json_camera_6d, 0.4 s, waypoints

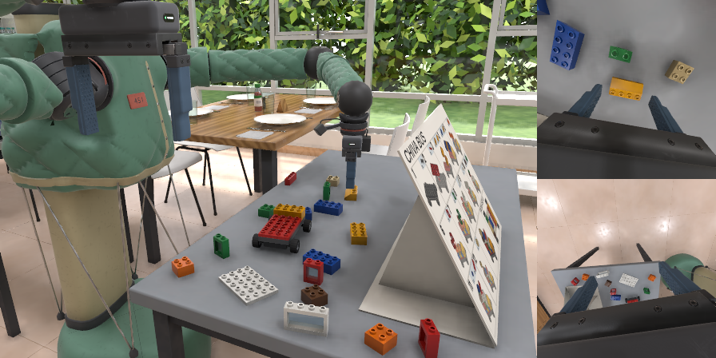R -146 -58 455, 2 95 32, -94 -9 32, 107. L 217 -2 1113, 2 95 32, 22 -32 92, 82. Base. Camera 1154, -2 -95 -32
{"right": {"position": [-0.146, -0.058, 0.455], "rotation": [-0.327, 0.312, -0.892, -0.945, -0.088, 0.315], "gripper": 0.107}, "left": {"position": [0.217, -0.002, 1.113], "rotation": [-0.975, -0.051, 0.214, 0.219, -0.320, 0.922], "gripper": 0.082}, "base": [0.000, 0.000, 0.000]}

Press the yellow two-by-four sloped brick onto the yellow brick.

{"right": {"position": [-0.146, -0.057, 0.455], "rotation": [-0.327, 0.312, -0.892, -0.945, -0.088, 0.315], "gripper": 0.107}, "left": {"position": [0.217, 0.001, 1.113], "rotation": [-0.975, -0.051, 0.218, 0.223, -0.320, 0.921], "gripper": 0.082}, "base": [0.000, 0.000, 0.000]}
